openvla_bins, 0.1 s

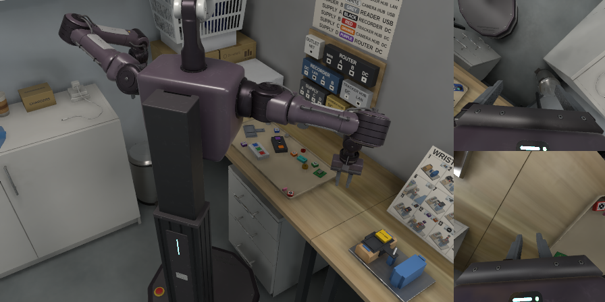R 452 126 1502, 1 79 62, -95 -19 25, 28. L -375 -243 1755, 1 79 61, -94 -20 27, 110. Base. Camera 1864, -1 -79 -62

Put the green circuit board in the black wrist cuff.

124 121 139 129 139 137 66 128 128 128 128 128 128 255 128 128 128
